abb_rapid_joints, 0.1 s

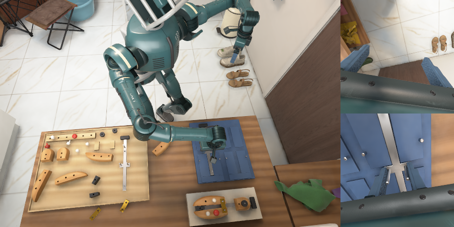R joints 87 23 -99 71 -90 80 87, 555 -129 799, 0 0 -100, -63 -78 0, 40. L joints 108 80 -85 128 -73 106 -107, 317 322 981, -1 0 -100, -39 92 0, 110. Torso joints 304. Base. Camera 618 -482 1756, -32 34 -89, 70 71 2
T_ROB_R: MoveAbsJ [87.1,23.4,-98.9,71.3,-89.6,79.5,87.1], vmax, fine, tool0;
T_ROB_R: g_MoveTo 39.7;
T_ROB_L: MoveAbsJ [107.8,79.9,-85.3,127.7,-73.2,105.5,-106.8], vmax, fine, tool0;
T_ROB_L: g_MoveTo 110.0;
Set_torso [304.4];
Set_base [0.0,0.0,0.0];

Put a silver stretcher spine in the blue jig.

T_ROB_R: MoveAbsJ [86.9,23.5,-99.3,71.7,-90.1,79.2,87.6], vmax, fine, tool0;
T_ROB_R: g_MoveTo 54.7;
Set_base [0.0,-0.1,0.0];
